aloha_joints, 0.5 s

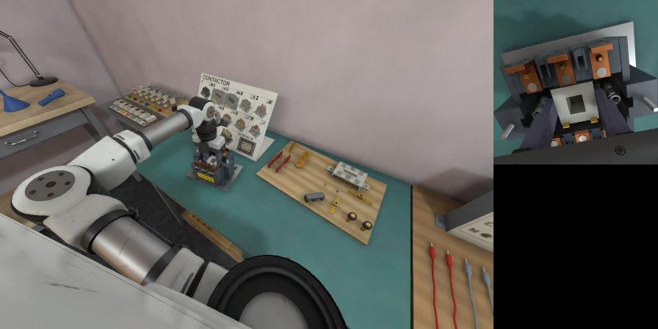R joints -89 102 92 101 79 86 -6, 642 315 74, 1 0 -100, -10 -100 0, 48. Torso joints 611. Base. Head 20 47. Camera 245 27 552, 64 23 -73, 34 -94 0
[-1.554, 1.776, 1.598, 1.761, 1.374, 1.501, -0.102, 0.43, 0.611, 0.000, 0.000, 0.000, 0.345, 0.820]

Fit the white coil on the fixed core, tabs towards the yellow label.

[-1.553, 1.768, 1.607, 1.764, 1.384, 1.493, -0.104, 0.35, 0.611, 0.000, 0.000, 0.000, 0.344, 0.820]
